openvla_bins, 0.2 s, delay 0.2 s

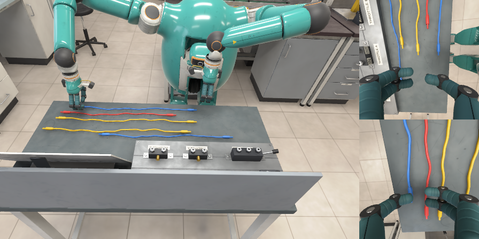R -440 -66 970, -6 70 72, 0 72 -70, 20, tips 0 -19 130, 12 18 131, -12 18 131. L 104 -90 891, -10 75 66, 10 -65 75, 20, tips 0 19 129, 12 -18 131, -12 -18 131. Base. Camera 704, 5 -70 -71

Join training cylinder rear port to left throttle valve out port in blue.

128 128 128 128 128 128 41 128 128 128 128 128 128 128 128 128 122 133 143 133 127 122 41 128 128 128 128 128 128 128 128 128 128 128 128
